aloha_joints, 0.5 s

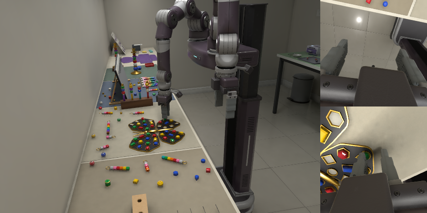R joints -43 60 33 84 1 2 70, 309 45 29, 1 1 -100, -47 -88 -1, 28. L joints 71 20 32 110 0 19 -72, 160 491 240, 0 0 -100, 0 -100 0, 94. Torso joints 865. Base. Camera 470 1239 599, -10 -91 -40, -99 14 -6
[1.247, 0.342, 0.551, 1.921, 0.003, 0.330, -1.250, 1.00, -0.751, 1.054, 0.579, 1.469, 0.019, 0.028, 1.220, 0.30, 0.865, 0.000, 0.000, 0.000]

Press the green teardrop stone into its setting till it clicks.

[1.246, 0.337, 0.549, 1.923, 0.003, 0.333, -1.249, 1.00, -0.753, 1.053, 0.575, 1.469, 0.001, 0.050, 1.239, 0.30, 0.865, 0.000, 0.000, 0.000]
